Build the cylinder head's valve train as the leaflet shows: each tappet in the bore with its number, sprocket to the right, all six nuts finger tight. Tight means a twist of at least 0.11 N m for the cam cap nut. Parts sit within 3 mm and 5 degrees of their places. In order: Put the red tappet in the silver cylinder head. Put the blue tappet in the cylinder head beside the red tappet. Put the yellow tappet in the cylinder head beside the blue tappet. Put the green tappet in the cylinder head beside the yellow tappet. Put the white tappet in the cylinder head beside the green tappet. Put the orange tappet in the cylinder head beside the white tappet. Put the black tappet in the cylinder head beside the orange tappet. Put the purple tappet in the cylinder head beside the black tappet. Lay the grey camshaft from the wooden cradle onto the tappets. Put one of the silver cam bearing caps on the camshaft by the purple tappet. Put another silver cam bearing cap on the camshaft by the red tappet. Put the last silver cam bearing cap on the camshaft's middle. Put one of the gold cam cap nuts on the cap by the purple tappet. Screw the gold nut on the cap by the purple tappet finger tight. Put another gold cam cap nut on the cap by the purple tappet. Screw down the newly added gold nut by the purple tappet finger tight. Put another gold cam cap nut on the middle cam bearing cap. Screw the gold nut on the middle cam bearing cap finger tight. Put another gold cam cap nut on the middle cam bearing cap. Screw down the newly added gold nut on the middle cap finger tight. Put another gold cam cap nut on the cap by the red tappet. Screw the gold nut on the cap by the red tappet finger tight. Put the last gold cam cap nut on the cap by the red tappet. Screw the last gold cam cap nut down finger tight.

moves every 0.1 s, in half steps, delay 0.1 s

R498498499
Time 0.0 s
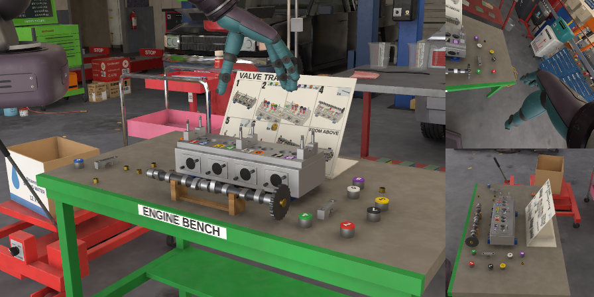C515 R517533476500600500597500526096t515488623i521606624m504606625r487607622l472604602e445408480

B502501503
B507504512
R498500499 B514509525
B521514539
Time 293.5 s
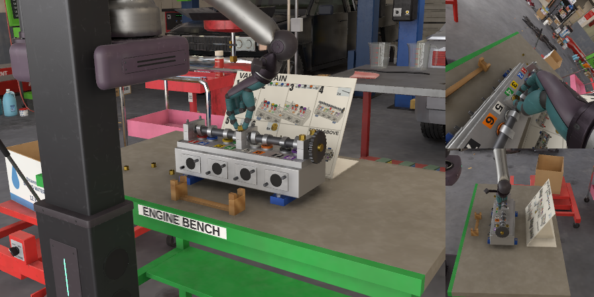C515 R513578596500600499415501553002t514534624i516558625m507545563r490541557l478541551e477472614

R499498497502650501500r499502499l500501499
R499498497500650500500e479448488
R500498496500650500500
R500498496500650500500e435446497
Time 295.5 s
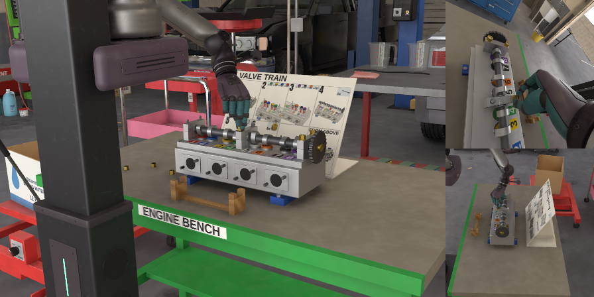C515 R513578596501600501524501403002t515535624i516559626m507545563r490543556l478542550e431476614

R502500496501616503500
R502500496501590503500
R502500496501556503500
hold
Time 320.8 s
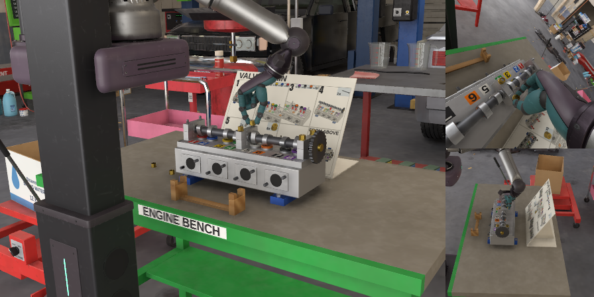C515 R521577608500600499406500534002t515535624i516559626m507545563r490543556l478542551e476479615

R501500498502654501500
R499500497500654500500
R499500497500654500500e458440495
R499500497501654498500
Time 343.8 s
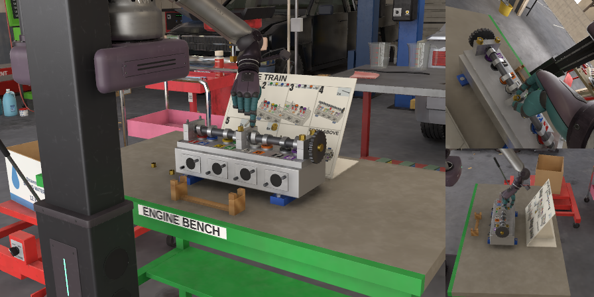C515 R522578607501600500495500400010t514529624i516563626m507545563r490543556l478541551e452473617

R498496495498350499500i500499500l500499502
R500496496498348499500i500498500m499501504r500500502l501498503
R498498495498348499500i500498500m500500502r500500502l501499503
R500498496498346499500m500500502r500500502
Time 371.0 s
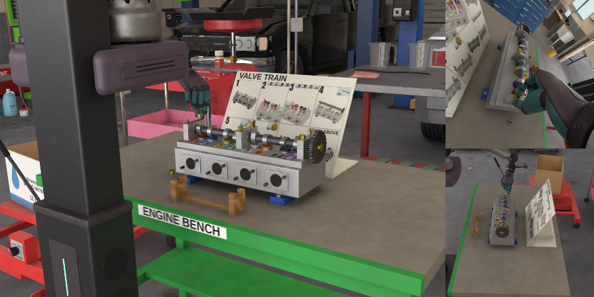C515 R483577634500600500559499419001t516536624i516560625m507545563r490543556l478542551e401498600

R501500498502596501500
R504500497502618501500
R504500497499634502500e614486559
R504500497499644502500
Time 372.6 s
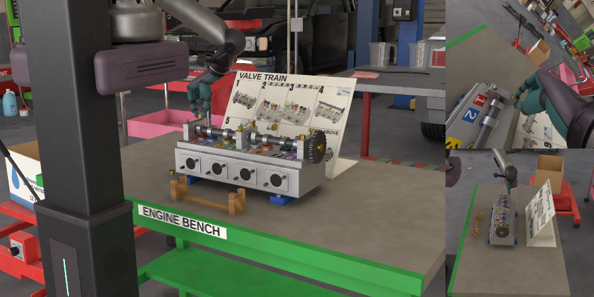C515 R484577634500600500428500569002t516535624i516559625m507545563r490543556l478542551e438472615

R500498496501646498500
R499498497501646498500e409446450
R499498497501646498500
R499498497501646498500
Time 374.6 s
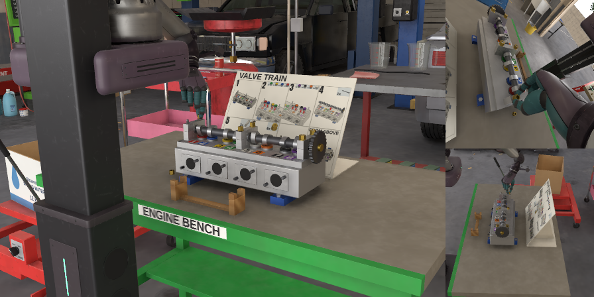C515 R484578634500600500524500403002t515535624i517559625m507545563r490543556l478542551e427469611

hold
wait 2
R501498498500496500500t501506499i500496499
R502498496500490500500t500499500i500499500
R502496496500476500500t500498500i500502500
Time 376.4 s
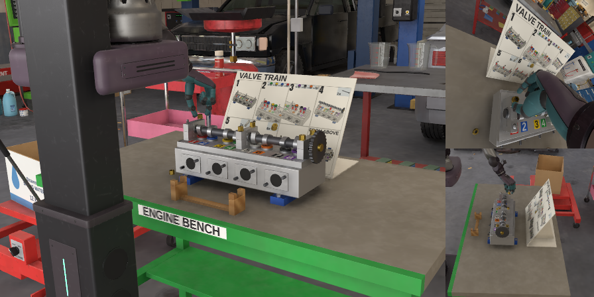C515 R485576635501600500582500558013t515527624i515567626m506544574r490540566l478539559e413455599

R496500494501350503500
R496500494501350503500e590544558
R499498493501350503500
R499500493501350503500e585556549
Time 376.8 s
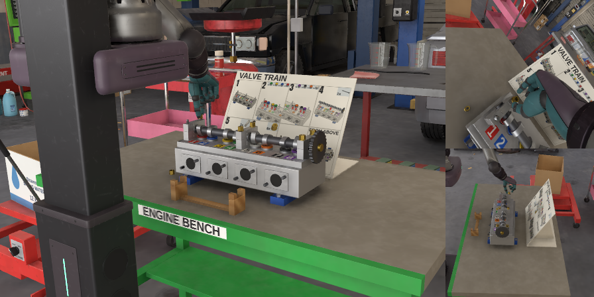C515 R484577635501600500510500600013t515527624i515567626m506544574r490540566l479539559e424459606

R502500492501350503500
R502500492498350504500e565566535
R504498493498350504500e553566528
R504498493499350502500e536568522
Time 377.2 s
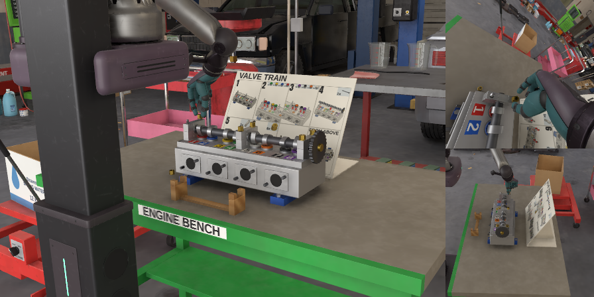C515 R483577635501600500431500573013t515527624i515567626m506544574r490540566l479539559e437468613

R503498495499350502500
R503500495499350502500
R504500497497350501500
R504500497498350499500e470554501
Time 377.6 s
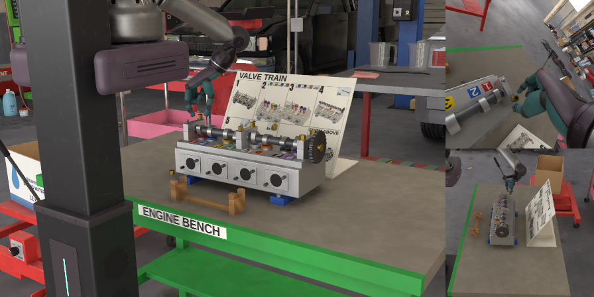C515 R483577634500600501400500496013t515527624i515567626m506544574r490540566l479539559e440478616

R502498496498350499500
R502498496500350500500
R501498498498352499500
R501500498498352499500
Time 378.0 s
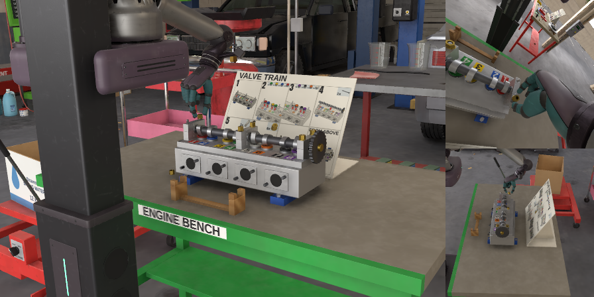C515 R484577634500600501438501422013t515527624i515567626m506544574r490540566l479539559e434485616

R500502500498350499500e389528458
R501504498498350499500
R501504498500350500500
R501502498501350498500
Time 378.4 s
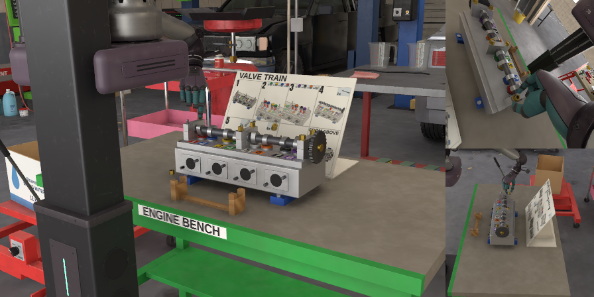C515 R484577634500600500518500402013t515527624i515567626m506544574r490540566l479539559e417489610

R501500498501350498500
R499498497501352498500
R500496496501360498500
R500496496502378496500
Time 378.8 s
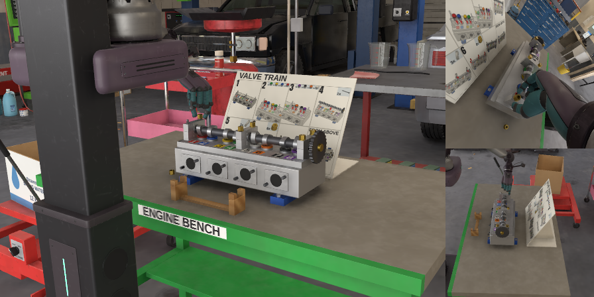C515 R484578634498600500586501448013t515527624i515567626m506544574r490540566l479539559e399487598

R502496496502402496500
R502496496502438496500
hold
hold
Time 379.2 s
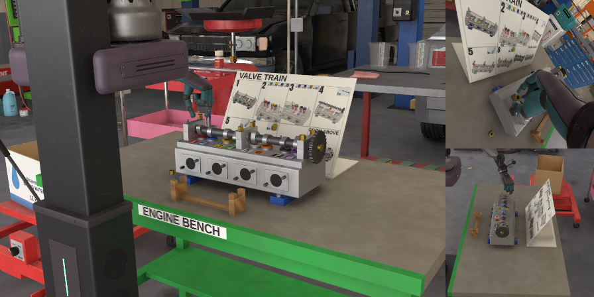C515 R484577634500600499600500498013t515527624i515567626m506544574r490540566l479539559e394477593

hold
hold
hold
Rt500505500i500495500
R502500496500504500500
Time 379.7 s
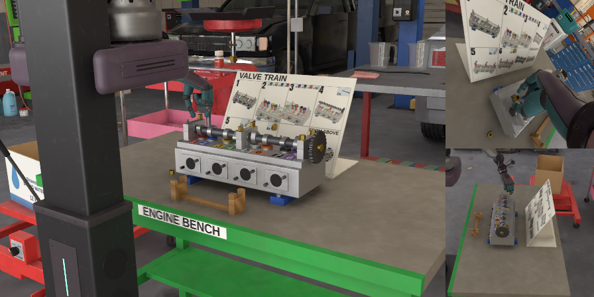C515 R484577634500600500600500500013t515527624i515567626m506544574r490540566l479539559e394476592

R501500498500508500500i500494500
R501500498500512500500t500504500i500494500
R499498497500520500500t500504500i501494500
R499498497502528501500t500504500i500497500
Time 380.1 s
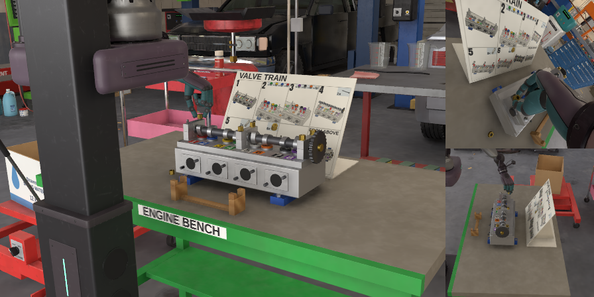C515 R484577634500600500600500496004t515533624i515560626m506544574r490540566l479539559e394477592

R499498497502544501500t500502499i501495498
R501500498500560500500t501507497i502490496m500500498r500500498l500500499e505550512
R501500498500586500500t502512496i503484494m500500497r500500497l500500497
R501500498500610500500t502513496
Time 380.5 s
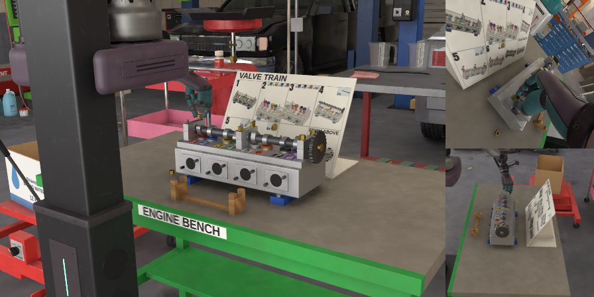C515 R484578634500600500595500470002t514534624i516559626m506544573r490540565l479539559e393483593

R499498497500630500500m500500497r500500497
R501498498500640500500t503512496m500500497r500500497l501501498
R501498498499646502500m500500497l501501498
R501498498499648502500m500500497r500500497l500501498
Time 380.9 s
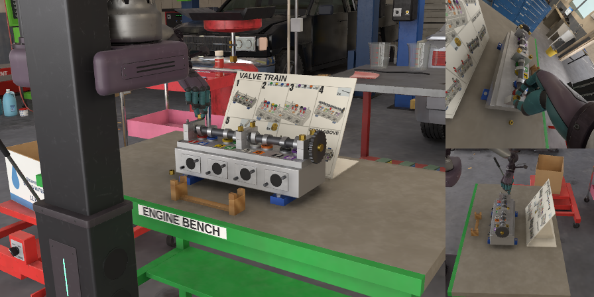C515 R484578634501600501551500414001t514535624i517558626m506544570r490540562l479540556e403490602

R501498498499650502500
R501498498501650503500t504512496m500500497r500500497l500500498e622488551
R501498498501650503500
R501498498501650503500m500500497r500501498l500501498
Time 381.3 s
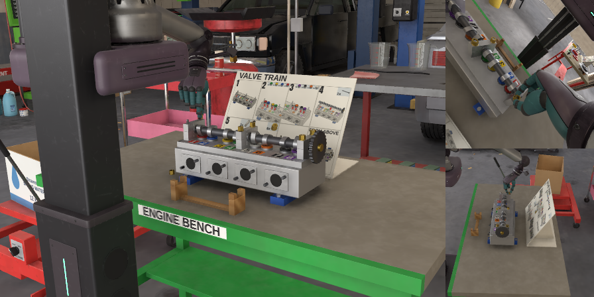C515 R484578634501600500470500405002t514535624i517558626m506544566r490540559l479540553e423489612

R501498498501650503500
R501498498502650501500m500501497r500501499l500501498e565460512
R501498498502650501500
R501498498502650501500i501486495r499501499
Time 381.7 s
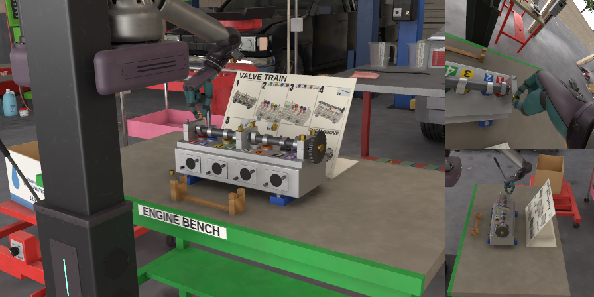C515 R484578634501600499408500460002t515534624i517558625m506545563r490541557l478542551e437485616

R501498498502650501500e513448495
R501498498503650499500
R501498498503650499500t503514496r500501499
R502498496503648499500e465440480
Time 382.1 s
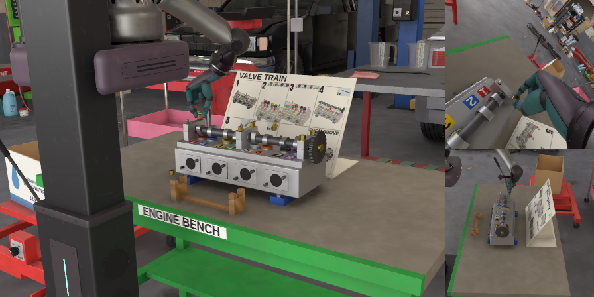C515 R484578634500600499410500543003t516534624i516557625m506545562r490542557l478542551e441476616

R502498496502648501500
R502498496500648500500e434444467
R502498496500648500500
R500498496501648498500e409448450
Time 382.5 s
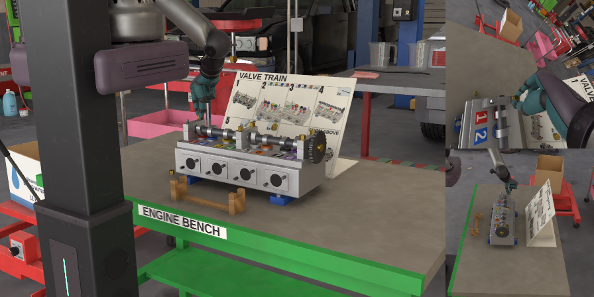C515 R484578635499600500472500596003t516533624i516557625m506545562r490542556l478542551e434466612

R500498496501648498500
R500500496501650498500e404460441
R500500496500650500500
R498500495498650499500i502489496r500501500
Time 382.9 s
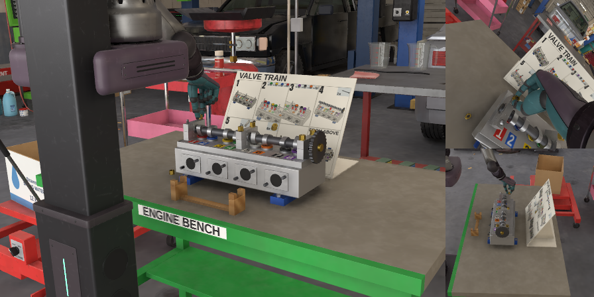C515 R484578635499600501554500584003t516533624i516556625m506545562r490542556l478542551e421458604

R497498496498648499500
R497500496498648499500e454524484
R496500498498648499500
R496500498498648499500
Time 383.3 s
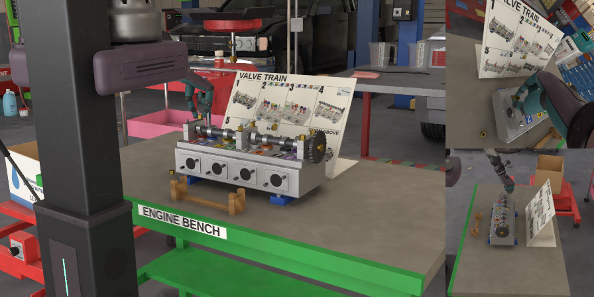C515 R484578634499600501599500515003t517533624i516557625m506545562r490543556l478542551e411457598

R497500501498648499500
R497498501497648501500
R497498501497642501500
R500498500497634501500
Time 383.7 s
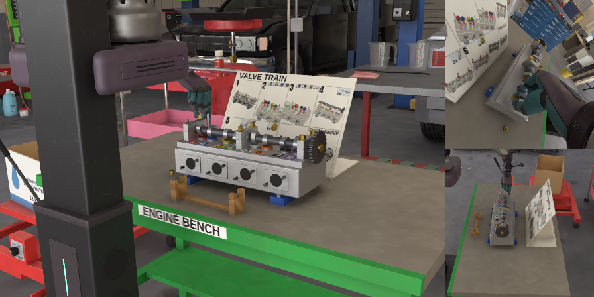C515 R484578634500600501576500435002t516534624i516558625m506545562r490543556l478542551e413464603

R500500500497612501500
R502498501499586502500t501514495i502487495
R502498501499552502500
hold
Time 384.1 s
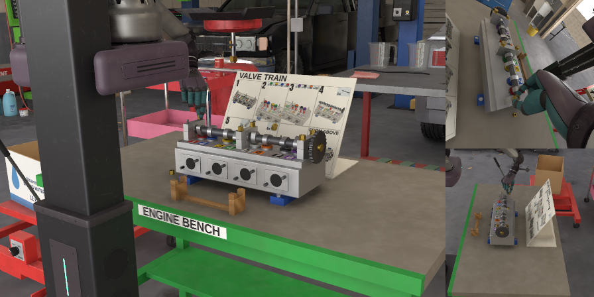C515 R484578634501600500524500403002t516534624i516558626m506545562r490543556l478542551e425470611

hold
hold
hold
R501498498500496500500t501506498i501493498
R501498498500492500500t500499500i500499500
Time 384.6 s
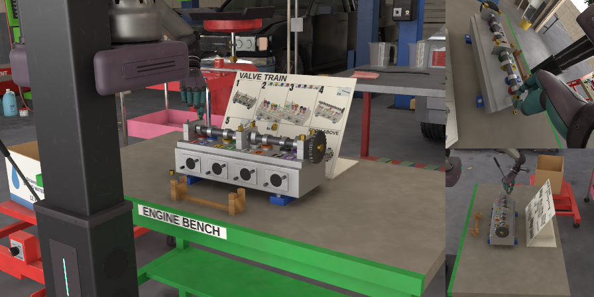C515 R484578634500600500517499402002t516535624i516559626m506545562r490543556l478542551e428471612

R501498498500476500500t500498500i500502500
R501496498502456501500t500496500i500504500
R499494497502422501500t500494500i499507499m500500502r500499502l500499501
R500492496502392501500i499506499m500497504r500500504l500498505
